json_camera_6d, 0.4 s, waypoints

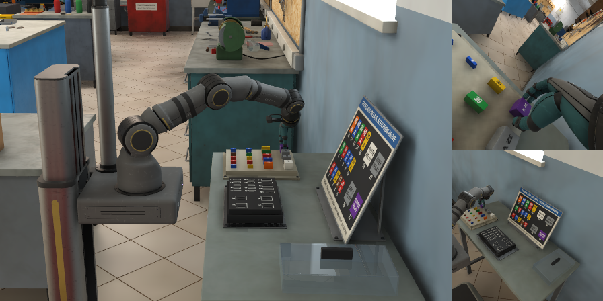R 206 -17 2154, 0 95 31, 0 -31 95, 38, tips 13 14 104, 20 65 105, 5 65 105. Base. Camera 681, 1 -95 -31
{"arm": {"position": [0.206, -0.017, 2.154], "rotation": [-1.000, -0.003, 0.000, 0.001, -0.312, 0.950], "gripper": 0.038, "thumb": [0.013, 0.014, 0.104], "index": [0.020, 0.065, 0.105], "middle": [0.005, 0.065, 0.105]}, "base": [0.000, 0.000, 0.000]}

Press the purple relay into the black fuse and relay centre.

{"arm": {"position": [0.206, -0.015, 2.155], "rotation": [-1.000, -0.013, -0.004, 0.001, -0.315, 0.949], "gripper": 0.028, "thumb": [0.013, 0.019, 0.104], "index": [0.020, 0.061, 0.105], "middle": [0.005, 0.060, 0.105]}, "base": [0.000, 0.000, 0.000]}
